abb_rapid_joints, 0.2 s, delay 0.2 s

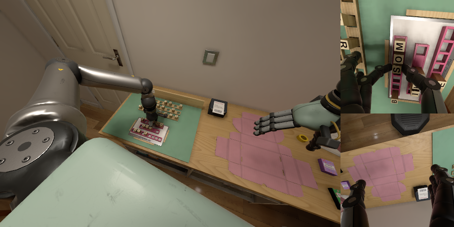R joints 144 41 -124 123 -73 35 75, 436 -212 375, 0 0 -100, 0 100 0, 126, tips 0 -75 145, 23 74 147, 0 74 147, -23 74 147. L joints 85 62 -111 113 -64 -16 147, 444 327 58, 8 1 -100, -99 -15 -8, 16, tips 0 17 145, 23 -78 145, 0 -17 147, -23 -79 145. Torso joints 794. Base. Head 28 53. Camera 121 36 713, 53 28 -80, 47 -88 0
T_ROB_R: MoveAbsJ [143.6,40.6,-124.1,122.7,-72.6,34.6,75.4], vmax, fine, tool0;
T_ROB_R: g_MoveTo 126.1;
T_ROB_R: Set_thumb [0.0,-75.3,145.1];
T_ROB_R: Set_index [23.0,73.6,146.7];
T_ROB_R: Set_middle [0.0,73.6,146.7];
T_ROB_R: Set_ring [-23.0,73.6,146.7];
T_ROB_L: MoveAbsJ [85.1,61.7,-111.4,113.0,-64.4,-15.8,147.2], vmax, fine, tool0;
T_ROB_L: g_MoveTo 15.9;
T_ROB_L: Set_thumb [0.0,17.1,145.2];
T_ROB_L: Set_index [23.0,-77.7,144.7];
T_ROB_L: Set_middle [0.0,-16.5,146.7];
T_ROB_L: Set_ring [-23.0,-78.5,144.6];
Set_torso [794.3];
Set_base [0.0,0.0,0.0];
Set_head [27.9,52.6];

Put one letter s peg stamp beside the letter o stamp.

T_ROB_L: MoveAbsJ [85.0,61.7,-111.4,113.1,-64.3,-15.9,147.1], vmax, fine, tool0;
T_ROB_L: g_MoveTo 23.5;
T_ROB_L: Set_thumb [0.0,21.7,145.3];
T_ROB_L: Set_index [23.0,-79.7,143.7];
T_ROB_L: Set_middle [0.0,-20.3,146.6];
T_ROB_L: Set_ring [-23.0,-79.0,144.3];
Set_base [-0.1,0.1,0.0];
